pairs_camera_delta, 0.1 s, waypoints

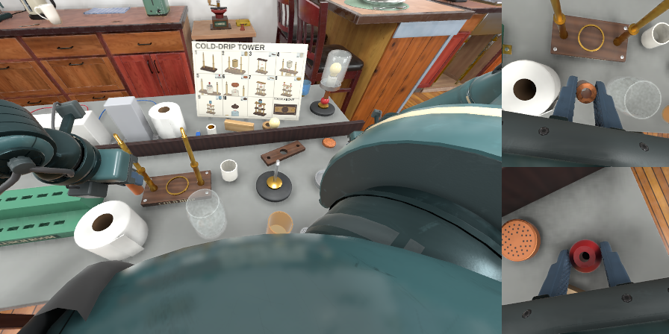R 407 -74 742, 3 21 98, 100 3 -3, 38. L -251 27 386, -2 26 96, 100 -3 3, 22. Base. Head -38 50. Camera 541, 0 -64 -77

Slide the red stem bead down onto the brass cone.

R: position x=+0 y=-12 z=-29 rotation rx=+0.5 ry=-0.2 rz=-0.5 grip=-4 | L: position x=+0 y=+0 z=+0 grip=-6 | base forward=+0 left=+0 turn_left=+0.0 | head pan=+0.1 tilt=+0.0
